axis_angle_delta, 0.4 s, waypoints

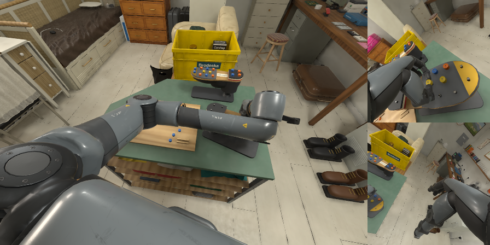R 505 -335 1282, 0 0 -100, 100 0 0, 96, tips 17 -13 122, 29 106 123, 6 107 125, -18 107 121. L 550 -88 904, 1 0 -100, -99 -13 -1, 3, tips 18 -31 108, 25 -57 109, 6 -45 65, -13 -42 58. Base. Head 21 53. Camera 120 27 1367, 57 22 -79, 36 -93 0

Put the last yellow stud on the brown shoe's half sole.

right position: 0.0 0.0 0.0
left position: 0.0 0.0 -0.7; gripper: 0.0; thumb: 0.1 -0.4 -0.1; index: 0.0 0.3 -0.2; middle: 0.0 0.0 0.0; ring: 0.0 0.0 0.0
base: 0.0 0.0 0.0
